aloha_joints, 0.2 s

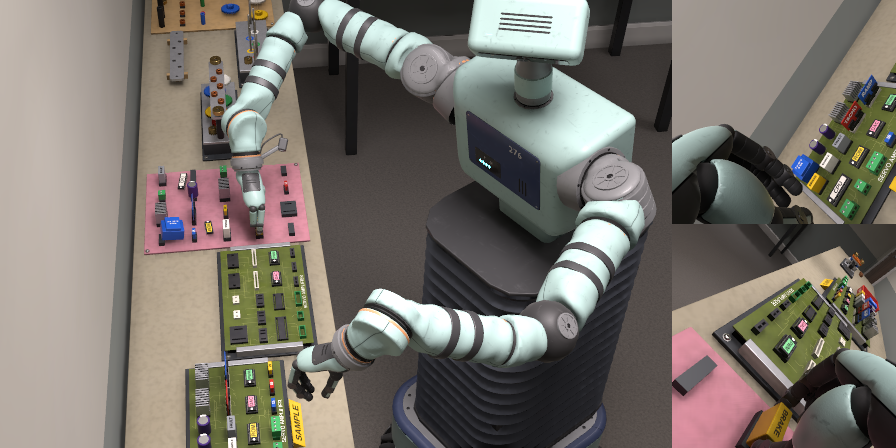R joints 55 97 -68 110 -67 40 115, 440 -341 833, 0 0 -100, 50 87 0, 13, tips 13 21 104, 13 58 105, 5 36 59. L joints 81 42 -25 60 102 -101 10, 680 199 1025, 0 0 -100, -71 70 0, 10, tips 13 -28 105, 18 -51 105, 4 -51 106. Torso joints 194. Base. Camera 1195 930 2160, -44 -59 -67, -80 60 0
[1.417, 0.725, -0.429, 1.048, 1.778, -1.761, 0.183, 0.13, 0.013, -0.028, 0.105, 0.018, -0.051, 0.105, 0.004, -0.051, 0.106, 0.955, 1.684, -1.186, 1.923, -1.170, 0.699, 2.010, 0.16, 0.013, 0.021, 0.104, 0.013, 0.058, 0.105, 0.005, 0.036, 0.059, 0.194, 0.000, 0.000, 0.000]

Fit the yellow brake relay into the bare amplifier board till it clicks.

[1.416, 0.725, -0.429, 1.049, 1.778, -1.761, 0.183, 0.12, 0.013, -0.028, 0.105, 0.018, -0.051, 0.106, 0.004, -0.051, 0.106, 0.971, 1.697, -1.178, 1.934, -1.175, 0.717, 2.022, 0.00, 0.014, 0.034, 0.100, 0.015, 0.046, 0.102, 0.005, 0.036, 0.057, 0.194, 0.000, 0.000, 0.000]
